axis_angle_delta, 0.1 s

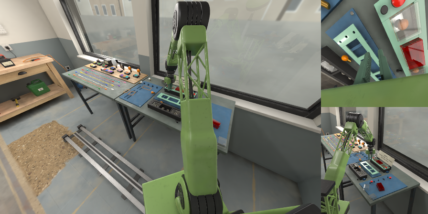R 848 -159 895, -6 1 -100, 44 -90 -3, 19. Base. Head -16 42. Camera 20 172 1474, 71 -20 -67, -28 -96 0

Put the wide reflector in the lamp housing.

position: 6.6 -1.1 0.6; rotation: -0.03 -0.13 -0.99 4.0
base: 0.0 0.0 0.0
